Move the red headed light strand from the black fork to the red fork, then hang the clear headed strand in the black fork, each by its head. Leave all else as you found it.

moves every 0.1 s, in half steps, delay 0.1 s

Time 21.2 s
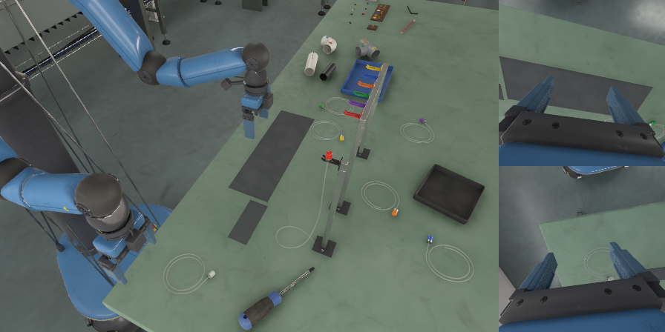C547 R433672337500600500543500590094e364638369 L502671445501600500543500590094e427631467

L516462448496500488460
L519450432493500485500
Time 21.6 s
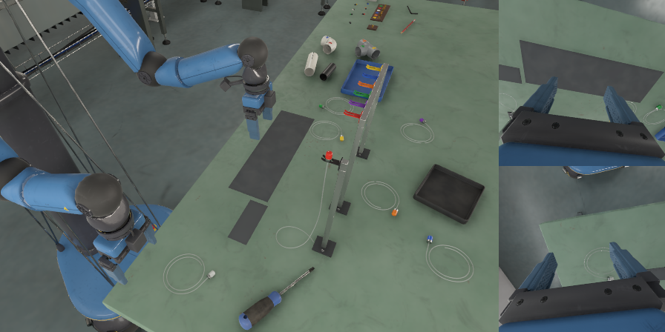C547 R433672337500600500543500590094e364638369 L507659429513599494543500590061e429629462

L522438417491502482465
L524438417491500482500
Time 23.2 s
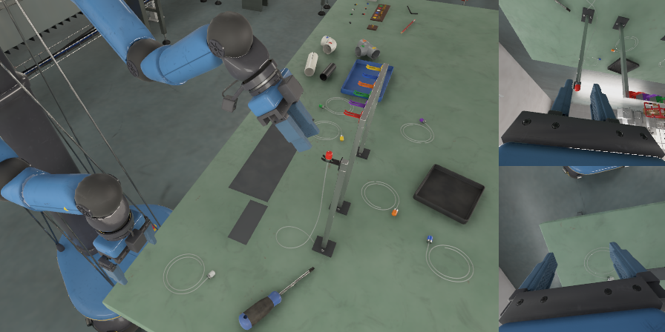C547 R433672337500600500543500590094e364638369 L527608361561573470544500590034e439602427

L509496492
L503498499497500497500
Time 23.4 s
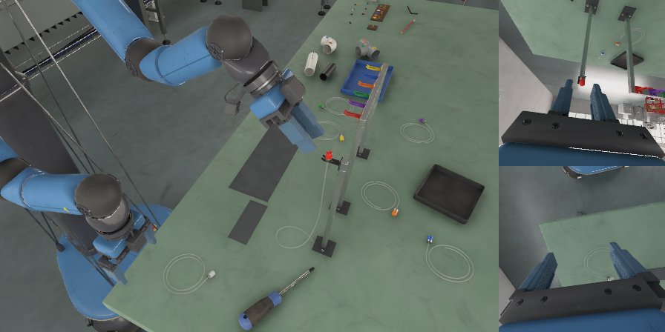C547 R433672337500600500543500590094e364638369 L528608360563571469545499589034e439602427

hold
L499500502500500500500
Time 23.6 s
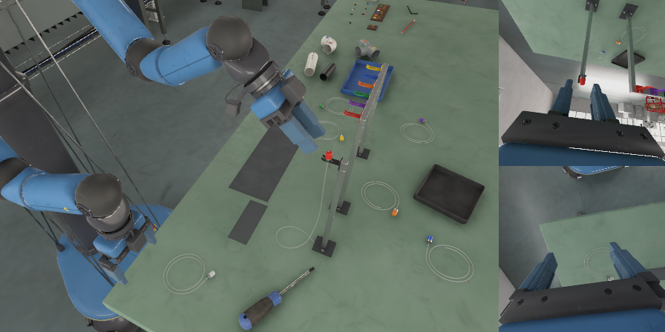C547 R433672337500600500543500590094e364638369 L528608360563570468545500590034e439602428

L500502500
L510508497
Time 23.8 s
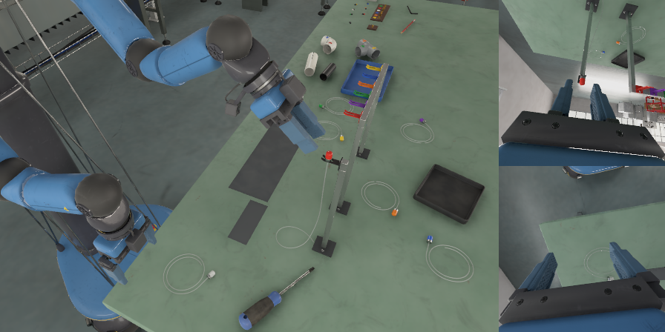C547 R433672337500600500543500590094e364638369 L528608360563571469545500589034e439602427

L522514493
L527516488
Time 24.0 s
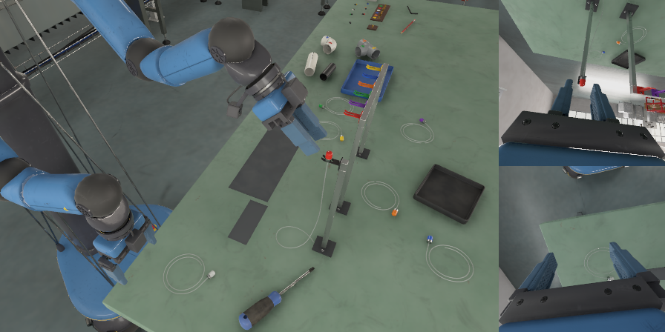C547 R433672337500600500543500590094e364638369 L531610359563571469545500590034e440601427

L528516486
L525516489
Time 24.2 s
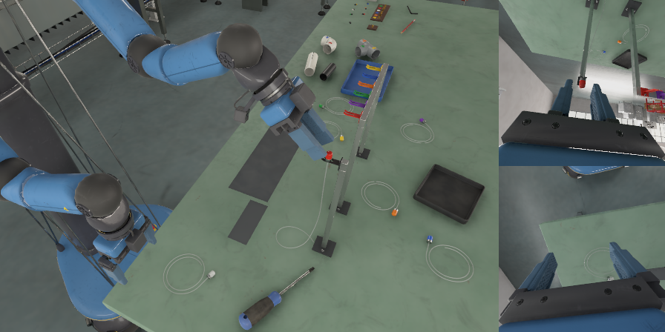C547 R433672337500600500543500590094e364638369 L534612357563571469545500590034e441598427

L520512492
L510506497
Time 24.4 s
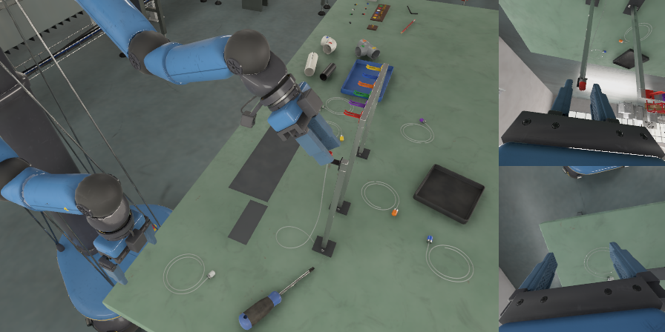C547 R433672337500600500543500590094e364638369 L537613356563571469545500590034e443596426

hold
hold
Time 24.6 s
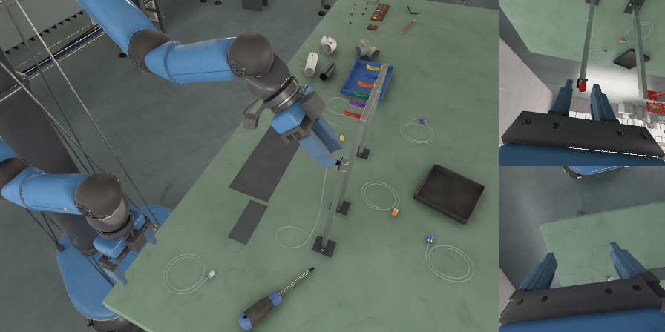C547 R433672337500600500543500590094e364638369 L537613356563571469545500590034e443596426

L500500500500500500466
hold
hold
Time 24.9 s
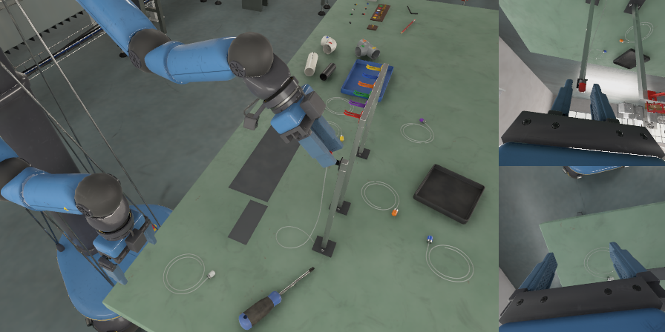C547 R433672337500600500543500590094e364638369 L537613356563571469545500590034e443595426

hold
hold
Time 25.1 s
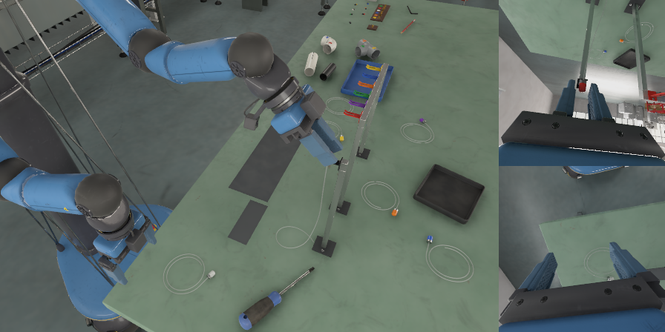C547 R433672337500600500543500590094e364638369 L537613356563571469545500590011e443595426

hold
hold
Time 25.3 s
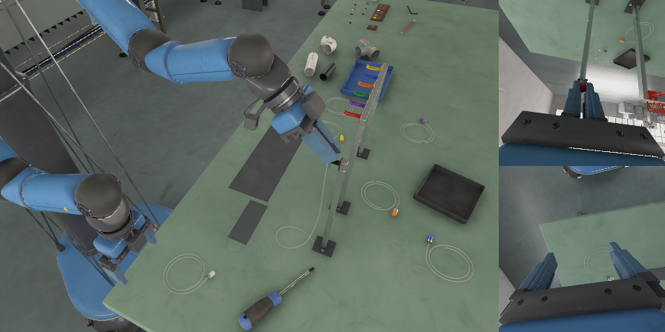C547 R433672337500600500543500590094e364638369 L537613356563571469545500590011e443596426

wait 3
L497488501
L492480504
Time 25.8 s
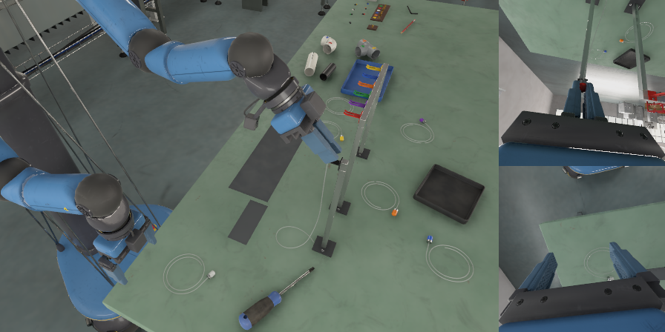C547 R433672337500600500543500590094e364638369 L537613356563571469545500590011e443595426

L475482511
L464490519
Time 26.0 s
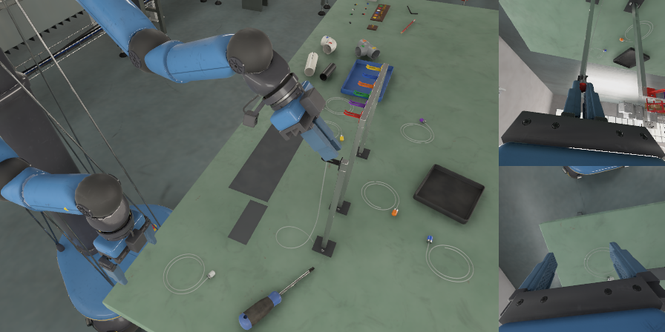C547 R433672337500600500543500590094e364638369 L534610357563571468545500589011e442597426

L466494533
L478494545
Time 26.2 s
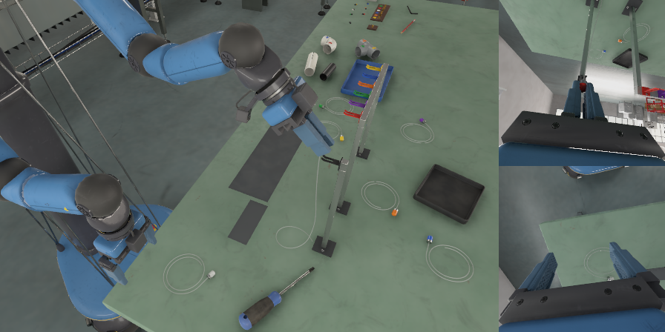C547 R433672337500600500543500590094e364638369 L530610361563571468545500589011e440602428

L506494563
L532494579
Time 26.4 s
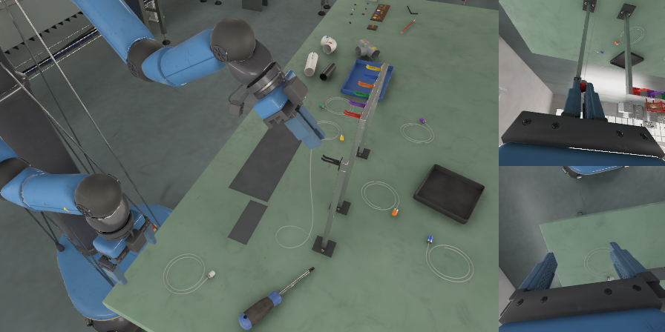C547 R433672337500600500543500590094e364638369 L529609365563570468545500589011e440605432

L544494589
L545492591
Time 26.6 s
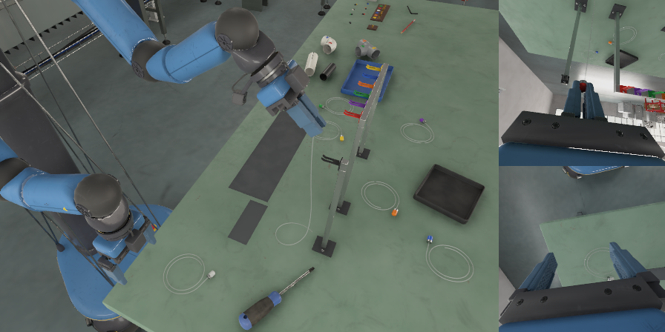C547 R433672337500600500543500590094e364638369 L534608374563571468545500589011e442607437

L544492583
L542494567
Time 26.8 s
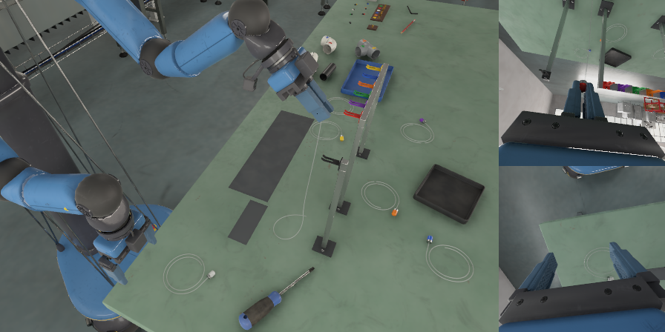C547 R433672337500600500543500590094e364638369 L540608387563571468545500589011e445607441

L538494545
L530498523
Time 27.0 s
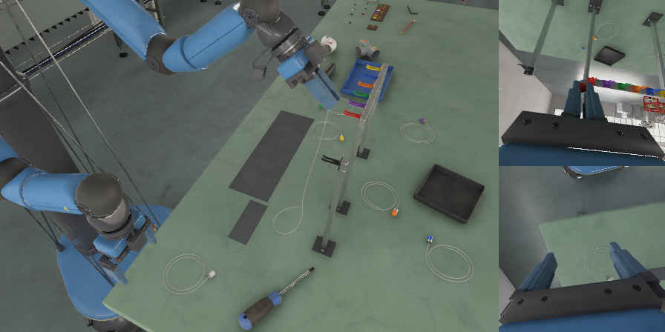C547 R433672337500600500543500590094e364638369 L543607391563571468545500589011e447606444

L516500508
L504498501
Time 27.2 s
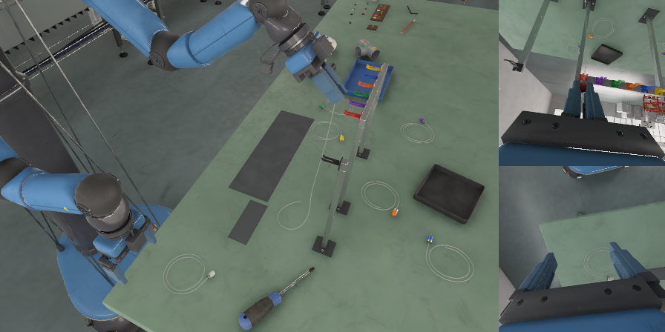C547 R433672337500600500543500590094e364638369 L546607393563571469545500589011e448605445

hold
hold
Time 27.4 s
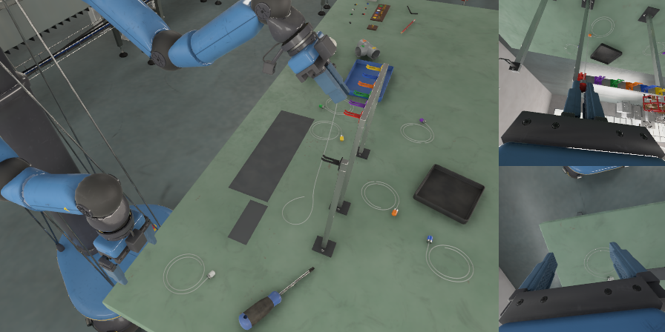C547 R433672337500600500543500590094e364638369 L547607393563571469545500589011e448605445

hold
hold
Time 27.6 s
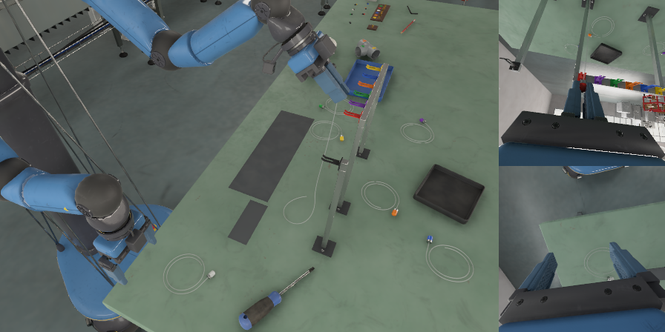C547 R433672337500600500543500590094e364638369 L546607393563571469545500590011e448605445

L507512498
L513522494
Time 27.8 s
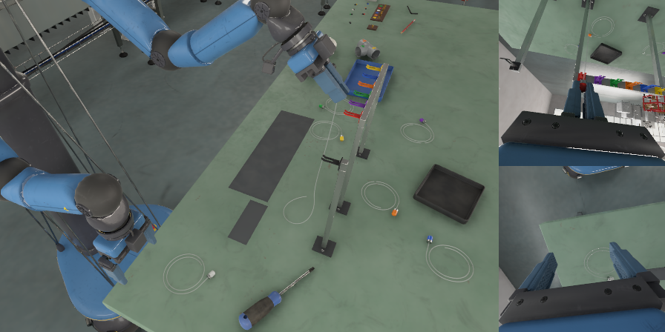C547 R433672337500600500543500590094e364638369 L547607393563571469545500590011e448605445

L515520493
L517514493
